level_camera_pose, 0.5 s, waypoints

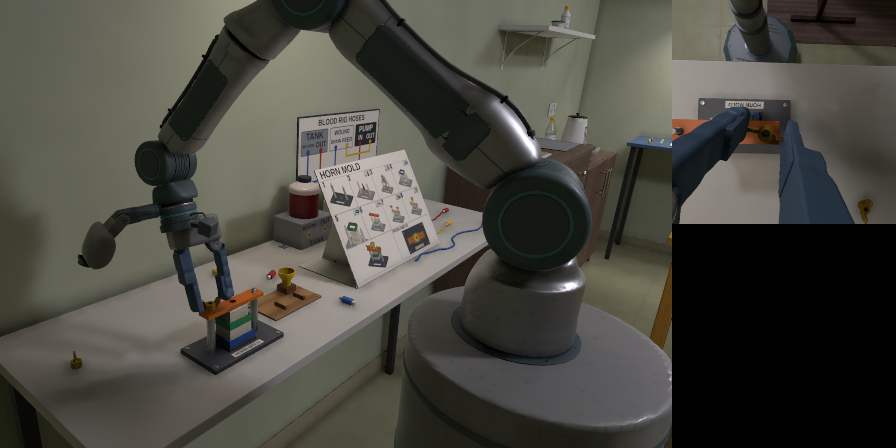R -215 427 781, 24 95 -21, -80 7 -60, 38. Base. Camera 542, 2 33 94, 100 -5 0
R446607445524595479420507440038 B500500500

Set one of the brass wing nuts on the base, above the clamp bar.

R446607446522596480417507444048
